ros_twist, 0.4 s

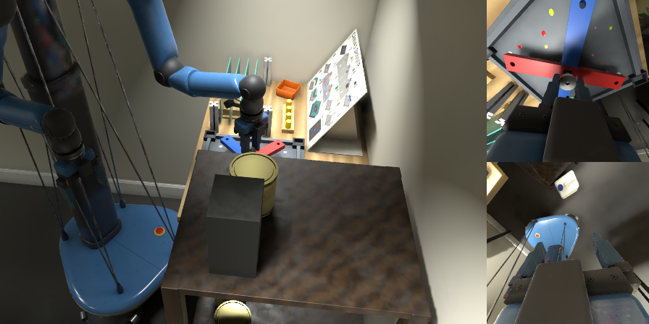R 232 -215 138, 14 0 -99, 0 -100 0, 94. L 492 203 121, 1 0 -100, -30 -95 0, 32. Base. Camera 1025 -688 1043, -39 62 -69, 84 55 2

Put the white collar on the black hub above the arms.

right_twist: {linear: {x: 0.000, y: 0.000, z: 0.000}, angular: {x: 0.00, y: 0.00, z: 0.00}}
right_gripper: {position: 0.094}
left_twist: {linear: {x: -0.001, y: 0.000, z: -0.031}, angular: {x: 0.00, y: 0.00, z: 0.00}}
left_gripper: {position: 0.023}
cmd_vel: {linear: {x: 0.000, y: 0.000}, angular: {z: 0.000}}
